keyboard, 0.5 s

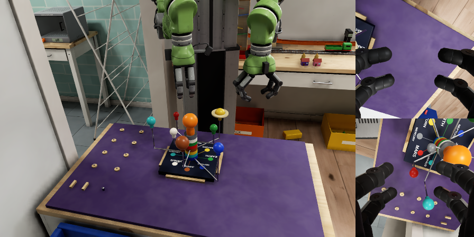R 0 384 811, 0 100 -1, 10 -1 -100, 51, tips 18 -33 147, 18 33 146, -18 34 146, -18 -33 147. L 233 426 810, 0 100 0, 98 0 19, 50, tips 19 33 132, 18 -33 132, -18 -33 132, -18 33 132. Base. Camera 1408, -3 52 85, 100 6 0

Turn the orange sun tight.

R> a5 r3 w28 L> s1
